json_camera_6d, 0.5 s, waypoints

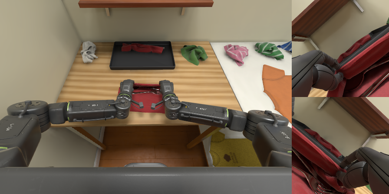R 84 -55 688, -8 -5 100, -2 -100 -5, 0, tips 14 46 99, 18 52 106, 3 40 103, -10 41 102, -24 43 92. L -77 -59 690, 6 -6 100, 1 100 6, 0, tips 14 -50 98, 20 -53 107, 3 -44 103, -10 -43 102, -23 -44 92. Base. Head 0 57. Camera 1437, 0 -54 -84
{"right": {"position": [0.084, -0.055, 0.688], "rotation": [-0.997, 0.021, -0.078, -0.017, -0.998, -0.055], "gripper": 0.000, "thumb": [0.014, 0.046, 0.099], "index": [0.018, 0.052, 0.106], "middle": [0.003, 0.040, 0.103], "ring": [-0.010, 0.041, 0.102], "little": [-0.024, 0.043, 0.092]}, "left": {"position": [-0.077, -0.059, 0.690], "rotation": [0.998, -0.004, -0.065, 0.008, 0.998, 0.057], "gripper": 0.000, "thumb": [0.014, -0.050, 0.098], "index": [0.020, -0.053, 0.107], "middle": [0.003, -0.044, 0.103], "ring": [-0.010, -0.043, 0.102], "little": [-0.023, -0.044, 0.092]}, "base": [0.000, 0.000, 0.000], "head": [-0.001, 0.999]}

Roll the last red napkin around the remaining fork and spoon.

{"right": {"position": [0.084, -0.034, 0.674], "rotation": [-0.997, 0.009, -0.078, -0.002, -0.996, -0.087], "gripper": 0.000, "thumb": [0.017, 0.064, 0.087], "index": [0.017, 0.030, 0.096], "middle": [0.004, 0.036, 0.100], "ring": [-0.010, 0.041, 0.102], "little": [-0.023, 0.043, 0.092]}, "left": {"position": [-0.077, -0.038, 0.679], "rotation": [0.998, -0.002, -0.065, 0.008, 0.996, 0.088], "gripper": 0.000, "thumb": [0.017, -0.066, 0.087], "index": [0.017, -0.029, 0.096], "middle": [0.004, -0.038, 0.101], "ring": [-0.010, -0.042, 0.102], "little": [-0.023, -0.044, 0.092]}, "base": [0.000, 0.000, 0.000], "head": [-0.001, 0.998]}
